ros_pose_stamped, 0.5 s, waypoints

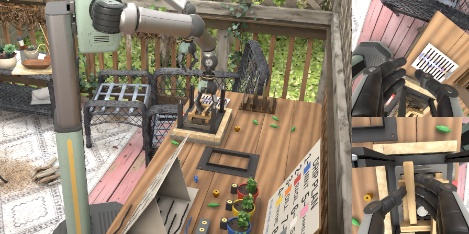R 525 -24 123, -9 -18 -98, -89 45 0, 12, tips 0 -15 145, 23 14 146, 0 15 146, -23 14 146. L 529 353 193, 1 -1 -100, 100 -3 1, 15, tips 0 17 145, 23 -16 147, 0 -16 147, -23 -16 147. Base. Camera -48 -1870 1113, 20 86 -47, 98 -22 2
right_pose: {position: {x: 0.5251, y: -0.0244, z: 0.1233}, orientation: {x: 0.520, y: -0.848, z: 0.052, w: 0.085}}
right_gripper: {position: 0.0118}
right_thumb: {thumb_x: 0.0000, thumb_y: -0.0149, thumb_z: 0.1445}
right_index: {index_x: 0.0230, index_y: 0.0145, index_z: 0.1462}
right_middle: {middle_x: 0.0000, middle_y: 0.0146, middle_z: 0.1463}
right_ring: {ring_x: -0.0230, ring_y: 0.0144, ring_z: 0.1465}
left_pose: {position: {x: 0.5288, y: 0.3527, z: 0.1930}, orientation: {x: 0.719, y: 0.695, z: 0.000, w: 0.007}}
left_gripper: {position: 0.0154}
left_thumb: {thumb_x: 0.0000, thumb_y: 0.0173, thumb_z: 0.1449}
left_index: {index_x: 0.0230, index_y: -0.0162, index_z: 0.1469}
left_middle: {middle_x: 0.0000, middle_y: -0.0158, middle_z: 0.1466}
left_ring: {ring_x: -0.0230, ring_y: -0.0159, ring_z: 0.1469}
base: {forward: 0.0000, left: 0.0000, turn_left: 0.000}

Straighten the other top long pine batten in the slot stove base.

right_pose: {position: {x: 0.5262, y: -0.0217, z: 0.1348}, orientation: {x: 0.514, y: -0.858, z: 0.000, w: 0.001}}
right_gripper: {position: 0.0000}
right_thumb: {thumb_x: 0.0000, thumb_y: -0.0066, thumb_z: 0.1414}
right_index: {index_x: 0.0230, index_y: 0.0095, index_z: 0.1444}
right_middle: {middle_x: 0.0000, middle_y: 0.0106, middle_z: 0.1453}
right_ring: {ring_x: -0.0230, ring_y: 0.0094, ring_z: 0.1446}
left_pose: {position: {x: 0.5287, y: 0.3530, z: 0.1929}, orientation: {x: 0.719, y: 0.695, z: 0.000, w: 0.007}}
left_gripper: {position: 0.0159}
left_thumb: {thumb_x: 0.0000, thumb_y: 0.0179, thumb_z: 0.1447}
left_index: {index_x: 0.0230, index_y: -0.0167, index_z: 0.1465}
left_middle: {middle_x: 0.0000, middle_y: -0.0161, middle_z: 0.1463}
left_ring: {ring_x: -0.0230, ring_y: -0.0165, ring_z: 0.1465}
base: {forward: -0.0001, left: 0.0000, turn_left: 0.000}
